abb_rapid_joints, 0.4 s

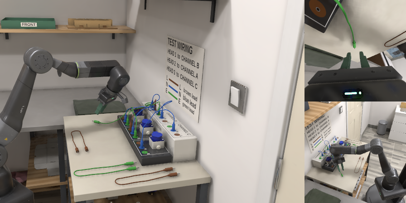R joints 17 37 55 27 103 -119, 566 -113 71, -13 50 -86, -97 -26 0, 27. Torso joints 258. Base. Camera -481 -1269 636, 75 59 -31, 63 -78 4
MoveAbsJ [17.0,37.4,55.4,26.8,103.4,-119.4], vmax, fine, tool0;
g_MoveTo 26.6;
Set_torso [257.8];
Set_base [0.0,0.0,0.0];

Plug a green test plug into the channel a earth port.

MoveAbsJ [15.5,37.8,61.2,25.7,96.2,-120.0], vmax, fine, tool0;
